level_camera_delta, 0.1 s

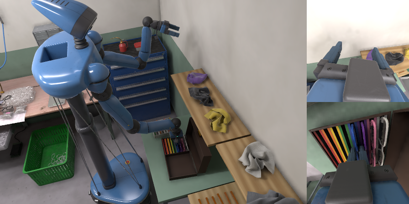R 46 1417 1123, 0 100 0, 99 0 12, 14. L 106 720 1572, 92 37 -9, -9 0 -100, 94. Base. Camera 1463, -6 66 75, 100 9 0

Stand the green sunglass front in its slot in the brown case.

R500494500 L500500500 B500500500
